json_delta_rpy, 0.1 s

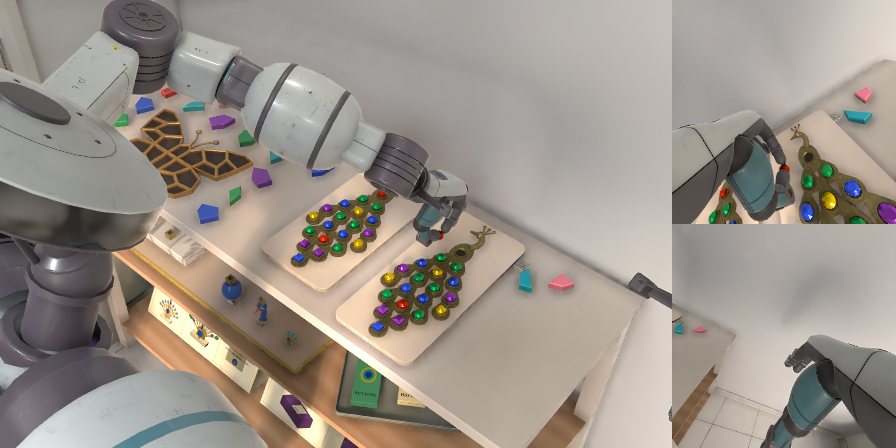R 719 -381 263, 0 0 -100, 100 0 0, 119, tips 21 -14 152, 30 130 154, 6 130 155. L 810 162 44, -1 1 -100, -99 -17 1, 3, tips 24 -40 134, 28 -71 135, 9 -55 78. Base. Camera 2 -543 1083, 45 56 -69, 77 -63 -1

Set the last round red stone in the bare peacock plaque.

{"left": {"position": {"x": 4.1, "y": -6.9, "z": -1.8}, "grip": 0.00}}
